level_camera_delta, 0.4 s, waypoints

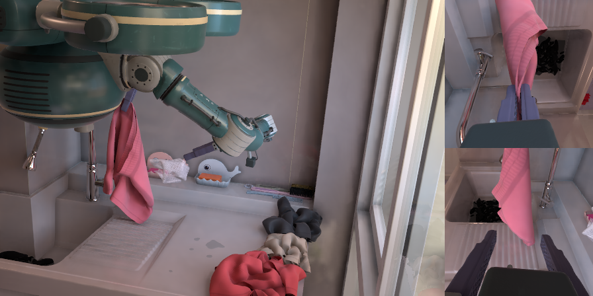R -56 468 1362, -83 48 28, 33 3 94, 57. L -258 356 1421, -36 93 9, -19 2 -98, 5. Camera 734, 2 31 95, 100 -6 0

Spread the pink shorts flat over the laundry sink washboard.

R502503499504498500500 L500499500500500500495
